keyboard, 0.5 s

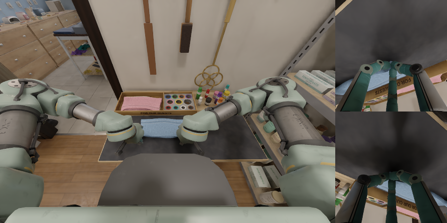R 85 511 283, 0 92 39, -100 0 -1, 2, tips 0 -10 144, 8 -1 141, -7 6 143. L -149 511 282, -1 92 39, -100 0 -1, 0, tips 0 8 144, 7 -6 144, -7 1 143. Base. Head 0 49. Camera 541, 0 75 66, 100 0 0

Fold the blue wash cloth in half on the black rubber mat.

R> f5 s7 k5 z18 L> d1 f4 s8 k5 z28
